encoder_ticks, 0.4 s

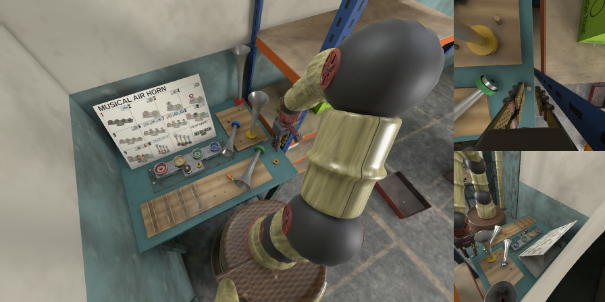R joints 33 -3 31 116 -7 32 -30, 376 -244 39, 1 -9 -100, 6 -99 9, 26. Torso joints 99. Camera 36 163 775, 47 -20 -86, -39 -92 0
2420,2019,2401,3371,1967,2414,1701,26,99

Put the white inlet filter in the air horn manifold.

2420,2032,2414,3369,1962,2391,1707,26,99
